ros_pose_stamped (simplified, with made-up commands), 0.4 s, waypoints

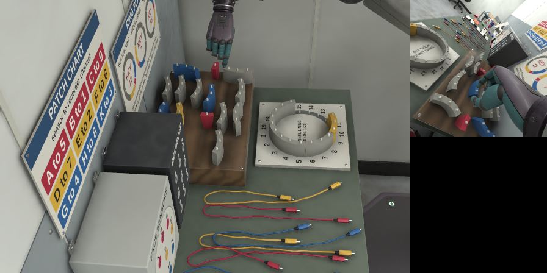R 679 -138 118, 9 9 -99, -4 100 9, 14, tips 15 27 124, 15 67 125, 6 44 74, -10 40 66, -21 39 59. Base. Camera 522 1101 1064, 13 -69 -71, -99 -12 -7
pose: {position: {x: 0.6795, y: -0.1378, z: 0.1180}, orientation: {x: -0.018, y: 0.998, z: 0.045, w: 0.046}}
gripper: {position: 0.0137}
thumb: {thumb_x: 0.0154, thumb_y: 0.0268, thumb_z: 0.1245}
index: {index_x: 0.0152, index_y: 0.0669, index_z: 0.1254}
middle: {middle_x: 0.0065, middle_y: 0.0439, middle_z: 0.0740}
ring: {ring_x: -0.0097, ring_y: 0.0404, ring_z: 0.0659}
little: {little_x: -0.0211, little_y: 0.0394, little_z: 0.0593}
base: {forward: 0.0000, left: 0.0000, turn_left: 0.000}

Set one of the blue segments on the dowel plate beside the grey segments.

pose: {position: {x: 0.7797, y: -0.1768, z: 0.1000}, orientation: {x: 0.247, y: 0.962, z: 0.035, w: 0.112}}
gripper: {position: 0.0138}
thumb: {thumb_x: 0.0153, thumb_y: 0.0269, thumb_z: 0.1245}
index: {index_x: 0.0151, index_y: 0.0666, index_z: 0.1253}
middle: {middle_x: 0.0064, middle_y: 0.0440, middle_z: 0.0742}
ring: {ring_x: -0.0098, ring_y: 0.0404, ring_z: 0.0658}
little: {little_x: -0.0208, little_y: 0.0394, little_z: 0.0591}
base: {forward: 0.0001, left: 0.0001, turn_left: 0.000}
